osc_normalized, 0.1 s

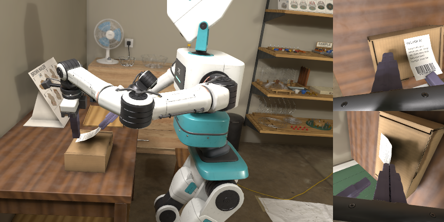R 436 8 135, 68 23 -70, -73 7 -68, 0. L 523 102 138, -3 -24 -97, -9 -97 24, 0. Base. Camera 371 1118 604, -16 -93 -33, -99 14 9

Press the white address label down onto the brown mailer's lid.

[-0.017, 0.001, -0.063, 0.001, -0.026, 0.001, 1.00, -0.005, -0.135, -0.012, 0.038, -0.008, 0.007, 1.00, 0.000, 0.000, 0.000]
